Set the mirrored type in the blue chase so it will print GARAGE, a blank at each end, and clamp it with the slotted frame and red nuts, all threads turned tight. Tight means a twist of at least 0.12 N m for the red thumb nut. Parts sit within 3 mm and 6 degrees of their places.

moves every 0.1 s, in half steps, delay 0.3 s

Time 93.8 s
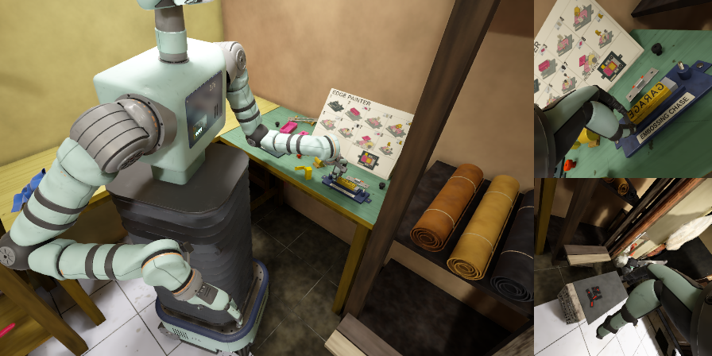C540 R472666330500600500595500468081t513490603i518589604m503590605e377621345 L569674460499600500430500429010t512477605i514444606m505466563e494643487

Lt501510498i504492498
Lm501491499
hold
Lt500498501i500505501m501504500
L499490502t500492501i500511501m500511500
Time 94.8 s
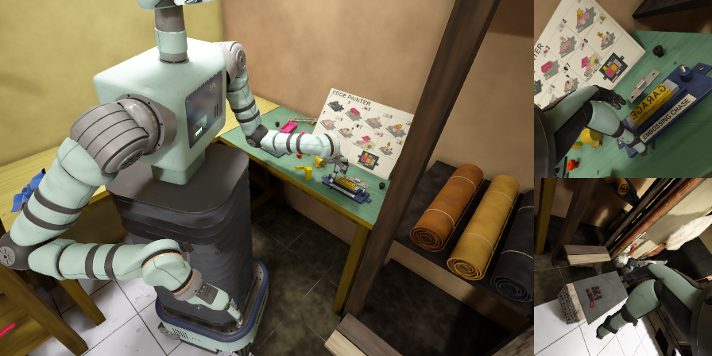C540 R472666330500600500595500468081t513490603i518589604m503590605e377621345 L569671460499600500430500429068t513503604i520423606m505422605e494644487

L472464559500488500500t500503499i500501500m500502500e474506511
L462476584502484500500t500496499
L458488595502484500500t500501500i500502500m500502500
L457496598500484500500t500493501i500506500m500506500
L457498598500484500500t500499499i500500499m500499500e449498552
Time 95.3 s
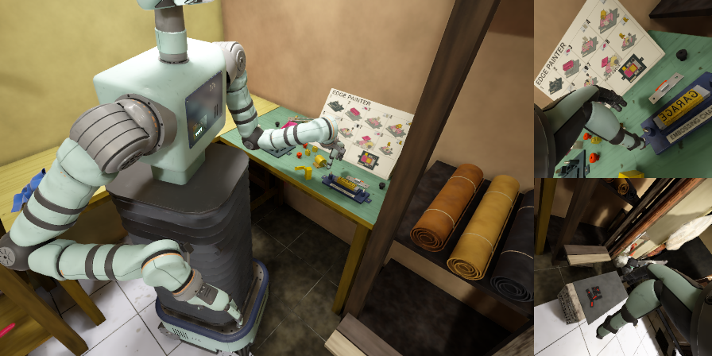C540 R472666330500600500595500468081t513490603i518589604m503590605e377621345 L564660469500600500435499424060t513499605i520426606m505426605e490645485

L457498598502484500500t500500499i500498500m500498500e452494555
L459498599502484500500t500502499e451490552
L459496599500486502500t500500499e452488547
L459496597500486502500e454484547
L461496599502484500500t500499500e457480548
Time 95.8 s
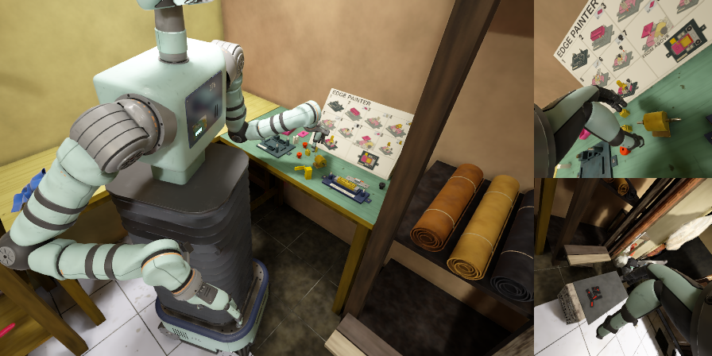C540 R472666330500600500595500468081t513490603i518589604m503590605e377621345 L552660496500600500447500415057t513496605i520427605m505427605e476645497

L465494600502484500500e460476547
L469496599500484500500e464474546
L474498601500484500500e471472547
L479498604502484500500e478472545
L485500605502484500500e488472542
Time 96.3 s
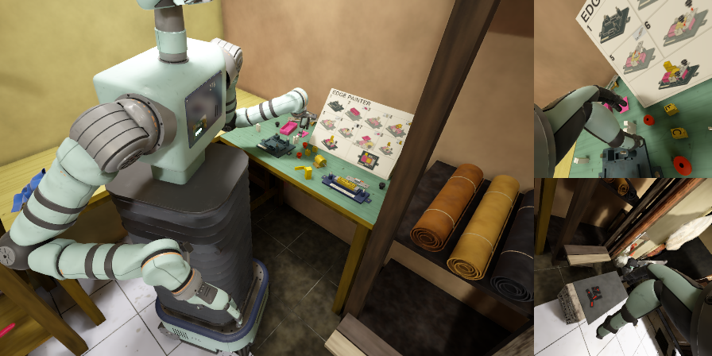C540 R472666330500600500595500468081t513490603i518589604m503590605e377621345 L542659524500600499460500408057t513496604i520426605m505426605e463640511

L493502603500486500500e498472542
L501502603502486500500e510472541
L513504602502484500500e524472537
L527508598502484500500
L540512593502486500500
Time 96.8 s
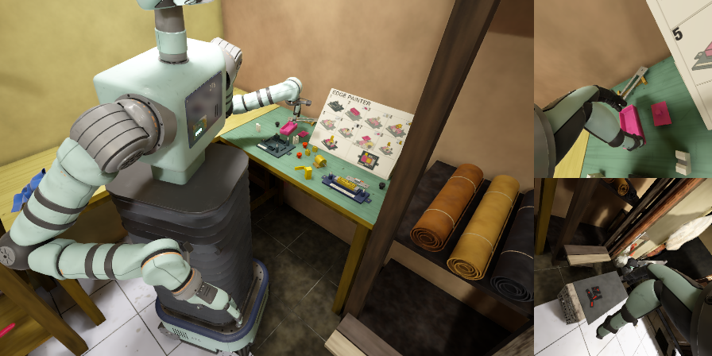C540 R472666330500600500595500468081t513490603i518589604m503590605e377621345 L538660553500600499474499403057t513496605i520426605m505426605e458632523

L549520578502488500500
L550524559502490500500
L540526535
L529522515
L515512502502500500500
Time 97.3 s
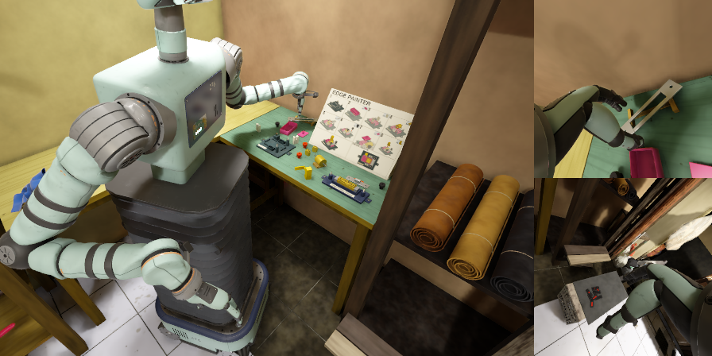C540 R472666330500600500595500468081t513490603i518589604m503590605e377621345 L547664578500600499487499401057t513496605i520426606m505426605e471625532

hold
hold
hold
hold
hold
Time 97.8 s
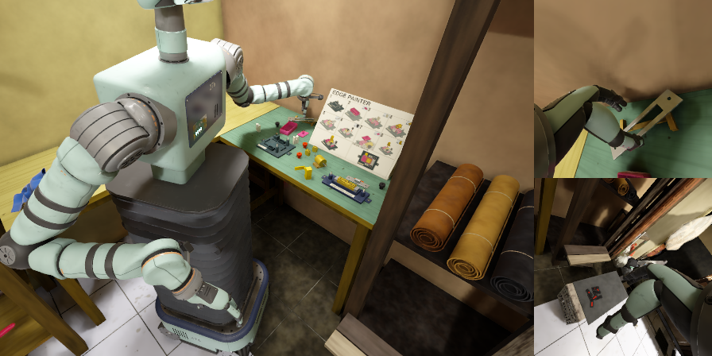C540 R472666330500600500595500468081t513490603i518589604m503590605e377621345 L552669582500600500489500401057t513496605i520426606m505426605e479624533

L501496498
L501496496
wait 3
L500506498t500494500i500505500m500506500
L500518498t500489500i500510500m500511500
L500526498t500488500i500511500m500512500
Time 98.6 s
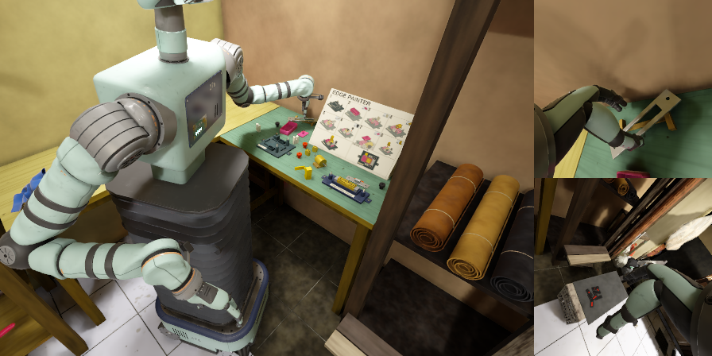C540 R472666330500600500595500468081t513490603i518589604m503590605e377621345 L552669582500600500489500401057t513496605i520426606m505426605e479624533

L500528498t500489500i500510500m500507500
L498524499t500496500i500502500m500502500
L498518499t500501500i500502500m500502500e499498504
Lt500501500i500501500m500501500e499496504
Lt500494499i500505499m500503499
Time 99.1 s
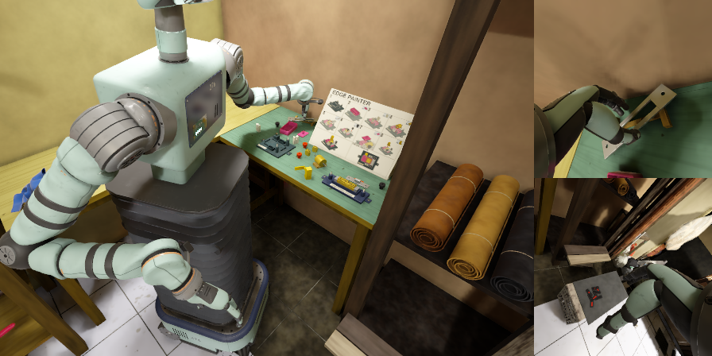C540 R472666330500600500595500468081t513490603i518589604m503590605e377621345 L553674581500600500489500401034t513484605i520437606m505438605e480625532

L500496500t501487497i499508498m500506498
Lt501483496i499509498m500508498
hold
Li499509498
hold
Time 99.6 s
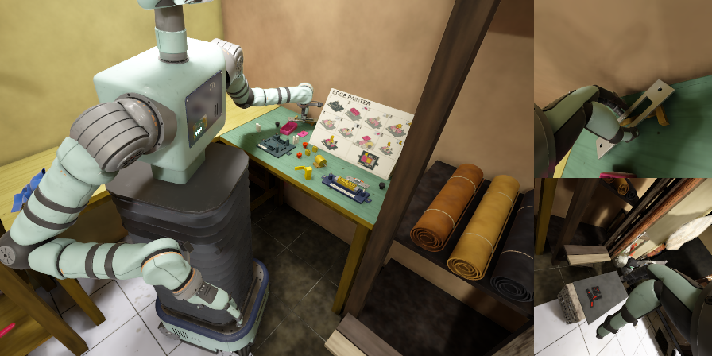C540 R472666330500600500595500468081t513490603i518589604m503590605e377621345 L552677581500600500489500401029t513482604i520440605m505440605e480625532

L498494499i499508498
L495482495t501486497
L489466488500502500500t501488497i499507498m499505498
L474454478500504500500i500506499
L459448469500506500500t501489498m500504499
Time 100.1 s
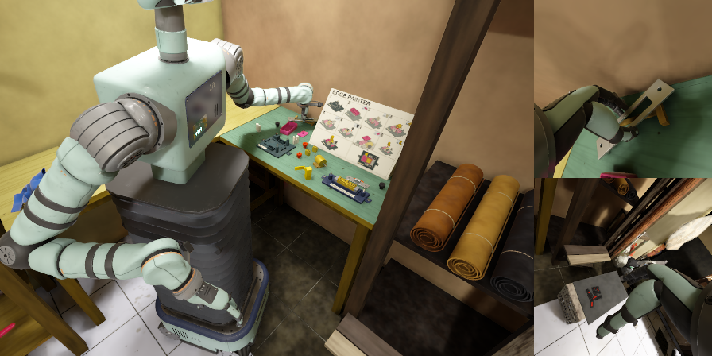C540 R472666330500600500595500468081t513490603i518589604m503590605e377621345 L552676581500600500489500401028t513481604i520441605m506441605e479625532

L449450455500510500500
L442458441500514500500m500505499
L440466433499514502500e424506486
L442472428499514502500t501490498i499505499m500504499e428502483
L451478422498514500500t501491498e436506475
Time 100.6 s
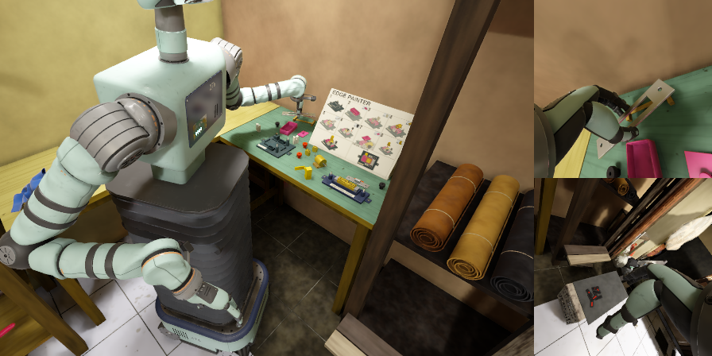C540 R472666330500600500595500468081t513490603i518589604m503590605e377621345 L542665573501600500482501402028t513481604i520441605m506440605e467626531

L460482415498514500500t501492498i499504499m500503499e447508470
L469488409499514502500t501493499e461512469
L480490406499514502500e473516468
L492494405500514500500t501490498i500506499m500504499e487520466
L503496404500514500500t501488498m500505499e499524465
